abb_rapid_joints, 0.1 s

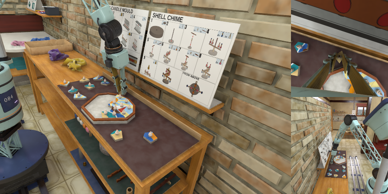R joints -1 39 111 24 24 -75, 789 69 46, 12 17 -98, 82 -58 0, 27. Torso joints 22. Base. Camera 975 -872 522, -4 88 -48, 99 8 7
MoveAbsJ [-1.0,39.4,111.1,24.2,24.2,-75.4], vmax, fine, tool0;
g_MoveTo 26.8;
Set_torso [22.3];
Set_base [0.0,0.0,0.0];

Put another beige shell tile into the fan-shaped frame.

MoveAbsJ [-1.0,39.4,111.1,24.2,24.1,-75.4], vmax, fine, tool0;
g_MoveTo 0.0;
Set_base [-0.1,0.0,0.0];
